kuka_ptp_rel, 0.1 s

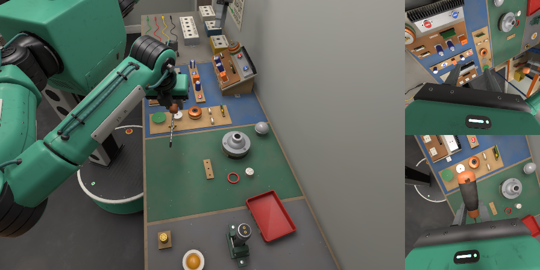R joints 89 50 -71 119 105 -88 -34, 481 -149 1031, -1 33 -94, 97 25 7, 28. L joints 130 59 -114 111 128 -76 47, 507 237 1095, 0 -40 -92, 0 -92 40, 56. Torso joints 561. Base. Camera 709 -579 1497, -19 59 -78, 95 32 0

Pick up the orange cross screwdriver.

R: PTP_REL {A1 -1.54, A2 -1.64, A3 0.61, A4 -2.70, A5 0.48, A6 3.78, A7 1.29}
R: GRIP(0.3)
L: PTP_REL {A1 -0.93, A2 -2.59, A3 0.65, A4 -0.91, A5 1.57, A6 2.97, A7 0.61}
